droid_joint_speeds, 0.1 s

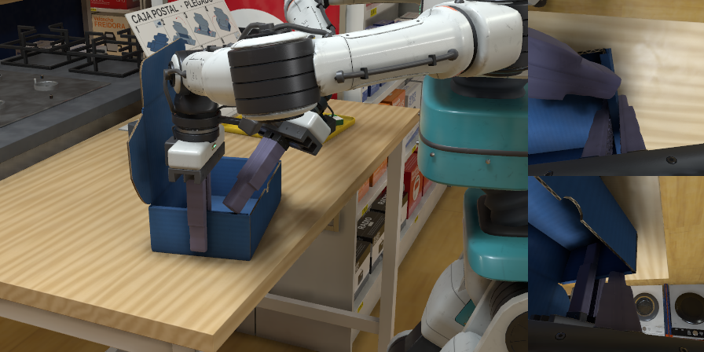R joints 87 3 -106 111 35 -58 78, 393 188 90, 45 57 -69, -78 62 0, 0. L joints 86 44 -100 104 84 -78 61, 446 193 26, 1 0 -100, 1 100 0, 9. Torso joints 339. Base. Camera 136 1190 533, 19 -91 -36, -98 -21 -1

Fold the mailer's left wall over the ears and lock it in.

[0.00, 0.00, 0.00, 0.04, -0.03, -0.04, 0.03, 1.00, 0.12, 0.05, 0.09, 0.08, 0.10, -0.14, 0.01, 0.80, 0.001, 0.000, 0.000, 0.00]
